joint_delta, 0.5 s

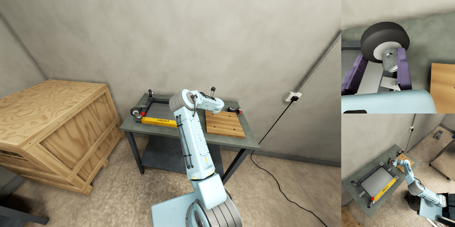R joints -5 57 -60 98 -19 -73 -85, 706 -293 142, 95 -10 -29, -15 -98 -15, 53. Torso joints 491. Camera 23 162 617, 75 -20 -63, -26 -96 0

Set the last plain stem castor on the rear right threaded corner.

R484587589407761478404491
